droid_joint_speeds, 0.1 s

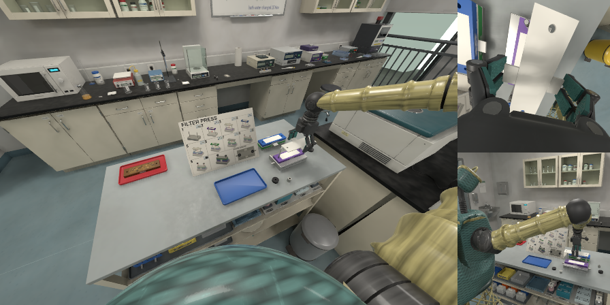R joints 150 62 13 108 -72 -65 -76, 637 -531 157, 0 0 -100, -98 -18 0, 99. Torso joints 685. Base. Head -14 44. Camera 128 -22 688, 70 -17 -69, -24 -97 0

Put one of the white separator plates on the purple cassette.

[-0.22, -0.13, 0.12, -0.15, 0.09, 0.10, -0.04, 0.20, 0.007, 0.000, 0.000, 0.00, 0.00, 0.00]
